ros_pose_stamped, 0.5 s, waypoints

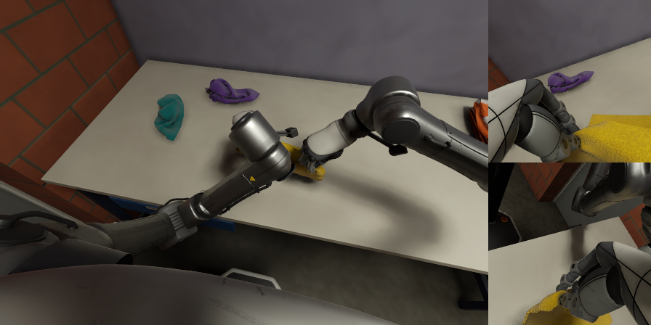R 481 -115 966, 21 -5 -98, -41 90 -14, 0, tips 19 50 132, 30 63 137, 6 61 136, -11 53 132. L 537 74 964, 21 -6 -98, -88 -45 -16, 1, tips 18 -44 133, 23 -60 136, 7 -63 137, -11 -54 131. Base. Head 12 55. Camera 126 14 1437, 56 12 -82, 21 -98 0
right_pose: {position: {x: 0.4809, y: -0.1146, z: 0.9658}, orientation: {x: -0.215, y: 0.970, z: -0.048, w: 0.099}}
right_gripper: {position: 0.0000}
right_thumb: {thumb_x: 0.0187, thumb_y: 0.0504, thumb_z: 0.1319}
right_index: {index_x: 0.0297, index_y: 0.0627, index_z: 0.1367}
right_middle: {middle_x: 0.0065, middle_y: 0.0608, middle_z: 0.1359}
right_ring: {ring_x: -0.0109, ring_y: 0.0529, ring_z: 0.1316}
left_pose: {position: {x: 0.5371, y: 0.0742, z: 0.9639}, orientation: {x: -0.846, y: 0.522, z: -0.108, w: 0.029}}
left_gripper: {position: 0.0010}
left_thumb: {thumb_x: 0.0176, thumb_y: -0.0441, thumb_z: 0.1331}
left_index: {index_x: 0.0227, index_y: -0.0596, index_z: 0.1355}
left_middle: {middle_x: 0.0068, middle_y: -0.0629, middle_z: 0.1370}
left_ring: {ring_x: -0.0110, ring_y: -0.0536, ring_z: 0.1313}
base: {forward: 0.0000, left: 0.0000, turn_left: 0.000}
head: {pan: 0.208, tilt: 0.961}

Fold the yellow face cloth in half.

right_pose: {position: {x: 0.4569, y: -0.1111, z: 0.9448}, orientation: {x: -0.220, y: 0.972, z: -0.040, w: 0.075}}
right_thumb: {thumb_x: 0.0214, thumb_y: 0.0750, thumb_z: 0.1183}
right_index: {index_x: 0.0216, index_y: 0.0414, index_z: 0.1267}
right_middle: {middle_x: 0.0054, middle_y: 0.0496, middle_z: 0.1300}
left_pose: {position: {x: 0.5145, y: 0.0841, z: 0.9444}, orientation: {x: -0.853, y: 0.515, z: -0.084, w: 0.023}}
left_gripper: {position: 0.0000}
left_thumb: {thumb_x: 0.0208, thumb_y: -0.0742, thumb_z: 0.1188}
left_index: {index_x: 0.0210, index_y: -0.0410, index_z: 0.1274}
left_middle: {middle_x: 0.0060, middle_y: -0.0490, middle_z: 0.1305}
left_ring: {ring_x: -0.0110, ring_y: -0.0541, ring_z: 0.1311}
base: {forward: -0.0001, left: 0.0004, turn_left: 0.000}
head: {pan: 0.206, tilt: 0.961}
